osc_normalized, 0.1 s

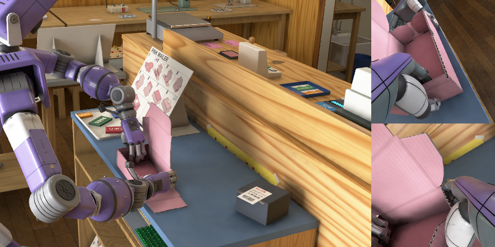R 482 -138 839, 12 93 -34, 99 -13 0, 96, tips -17 -16 112, 22 121 114, 5 115 124, -13 116 118. L 475 53 825, -2 14 -99, -12 98 14, 5, tips 15 -43 122, 22 -61 124, 4 -66 122, -12 -67 121. Base. Camera -124 -1613 1670, 41 83 -37, 90 -43 3

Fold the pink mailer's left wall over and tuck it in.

[0.000, 0.000, 0.000, 0.000, 0.000, 0.000, -1.00, 0.000, 0.000, 0.000, 0.000, 0.000, 0.000, 0.000, 0.000, 0.000, 0.000, 0.000, 0.000, 0.001, -0.001, -0.011, 0.084, 0.004, 0.000, 1.00, 0.000, 0.000, 0.000, 0.000, 0.000, 0.000, 0.000, 0.000, 0.000, -0.002, 0.013, -0.004, 0.000, 0.000, 0.000]
